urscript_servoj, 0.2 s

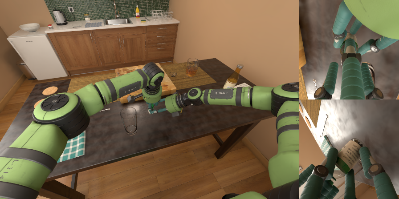R joints 88 59 -117 96 -31 20 -4, 549 -167 106, 40 71 -58, 2 -64 -77, 36. L joints 88 -13 -91 56 -105 80 -168, 541 -150 152, 26 -7 -96, -83 -52 -19, 39. Torso joints 834. Camera 129 -22 607, 69 -20 -69, -27 -96 0
servoj([1.5396, 1.0249, -2.0426, 1.6729, -0.5415, 0.3465, -0.0782]) # right
rq_move(165) # right
servoj([1.5312, -0.2301, -1.5831, 0.9813, -1.8268, 1.3897, -2.9405]) # left
rq_move(157) # left
set_torso([0.834])

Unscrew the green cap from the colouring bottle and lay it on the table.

rq_move(176) # right
servoj([1.5314, -0.2289, -1.5832, 0.9831, -1.8269, 1.3897, -2.9394]) # left
rq_move(225) # left
